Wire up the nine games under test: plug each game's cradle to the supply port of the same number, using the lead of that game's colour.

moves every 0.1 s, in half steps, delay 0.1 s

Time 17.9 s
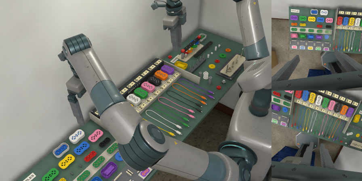C545 R532702509511599493551500586024e602646543 L452690412500600500547500588128e500653346

R439588414493504492500 L510498410e511518433
R441590415493504492500 L507498430e509514452
R441592418493504492500 L506498459
R443594419493504492500e399530464 L503498482
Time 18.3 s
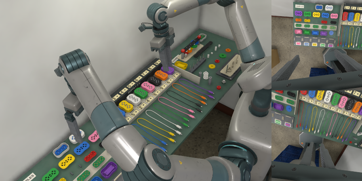C545 R522716496516598490553500585024e589647539 L453690398500600501547500588128e502655336

R445598423492504494500e400536463
R448600426492504494500e403540462
R453604427493504492500e402548464
R454606428493504492500e402556464
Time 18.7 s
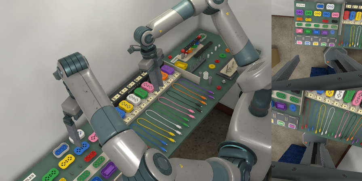C545 R512733482521597486555500584024e571653532 L453690396500600500547500588128e502656335

R456608432493504492500e404564465
R458612436493504492500e408570466 L504498501
R463616440493504492500e412576467
R465618444493504492500e417580467
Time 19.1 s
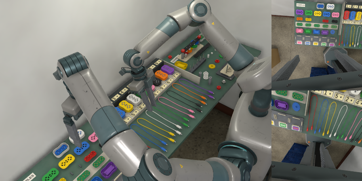C545 R502755468527594481557500582024e551666524 L453690395500600500547500588128e502656335

R471622448493504492500e423586469
R475624454493504492500e428592473
R481628458493504492500e434598478
R486628465495504494500e440600480
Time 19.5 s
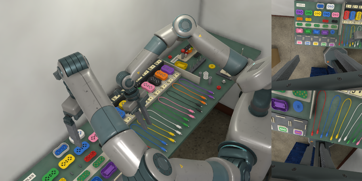C545 R497777459532592477558500581024e538682518 L453690395500600500547500588128e502656335

R492622474495504494500e451598485
R497610480493504492500e460592490
R501590488493504492500
R505568494495504494500
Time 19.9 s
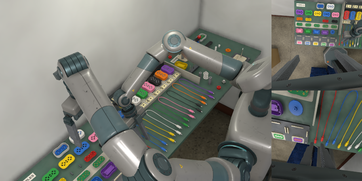C545 R495796454536589473560500580024e531695517 L453690396500600500547500588128e502656335

R505540496
hold
hold
hold
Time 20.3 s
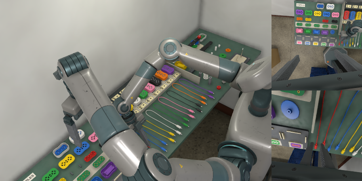C545 R495806453538588471561500579024e529703517 L453690396500600500547500588128e502655334

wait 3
R503496502 L506496502
hold
hold
R503498502498500499500 L506496502
